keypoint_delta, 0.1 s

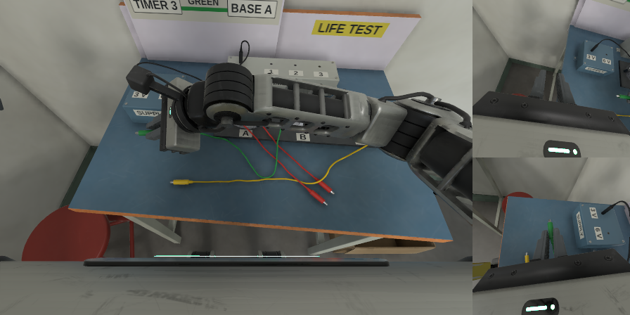R -162 327 246, -73 65 21, -2 -33 94, 10. L -419 252 246, 0 67 75, 100 4 -4, 22. Base. Head 0 60. Camera 452, 0 87 50, 100 0 0

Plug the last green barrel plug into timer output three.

R551481522515506533511505510 L500500500500501500500501500 B500500500 E499499
